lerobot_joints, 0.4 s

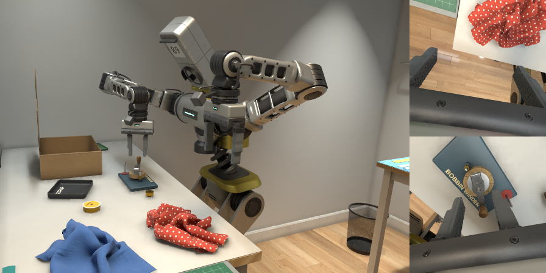R joints 107 19 -92 117 -74 86 -147, 312 -13 116, 0 0 -100, 89 -45 0, 40. L joints 25 126 -16 101 124 -96 0, 280 485 249, 0 0 -100, 0 -100 0, 110. Torso joints 320. Base. Camera 736 1173 477, -50 -84 -23, -86 50 5
{"right_j1.pos": 107.3, "right_j2.pos": 19.3, "right_j3.pos": -91.9, "right_j4.pos": 116.6, "right_j5.pos": -73.7, "right_j6.pos": 86.2, "right_j7.pos": -146.9, "right_grip.pos": 36, "left_j1.pos": 25.4, "left_j2.pos": 125.8, "left_j3.pos": -16.0, "left_j4.pos": 100.8, "left_j5.pos": 124.2, "left_j6.pos": -96.2, "left_j7.pos": -0.3, "left_grip.pos": 100, "t1.pos": 319.7, "forward.pos": 0.0, "left.pos": 0.0, "turn_left.pos": 0.0}

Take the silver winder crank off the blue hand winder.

{"right_j1.pos": 105.4, "right_j2.pos": 19.2, "right_j3.pos": -93.7, "right_j4.pos": 117.2, "right_j5.pos": -76.4, "right_j6.pos": 84.7, "right_j7.pos": -146.7, "right_grip.pos": 36, "left_j1.pos": 25.4, "left_j2.pos": 125.8, "left_j3.pos": -15.9, "left_j4.pos": 100.8, "left_j5.pos": 124.2, "left_j6.pos": -96.2, "left_j7.pos": -0.3, "left_grip.pos": 100, "t1.pos": 319.7, "forward.pos": -0.1, "left.pos": -0.1, "turn_left.pos": 0.0}
